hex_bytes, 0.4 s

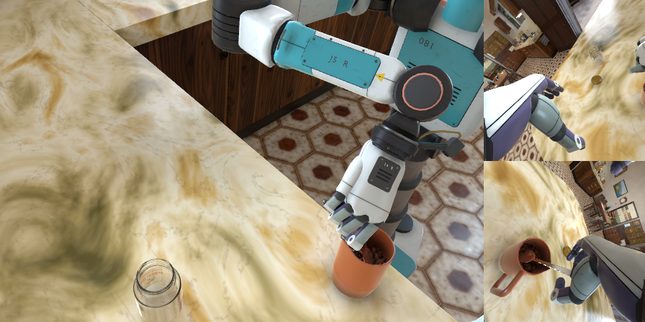R 190 514 358, -28 95 14, -31 5 -95, 20, tips 17 20 105, 17 75 105, 6 36 86, -8 31 78, -18 32 70. L 265 373 128, 0 100 0, 98 0 19, 93, tips 15 10 122, 21 -103 119, 4 -105 123, -13 -106 119, -28 -102 98. Camera 658, 5 73 68, 100 -6 0

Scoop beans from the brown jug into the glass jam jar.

85F80C6F57FE8007FAC8F8008008008008008008008008008008008008008008007ED8138008008007F9000800800800800800800800800800800800800800800800
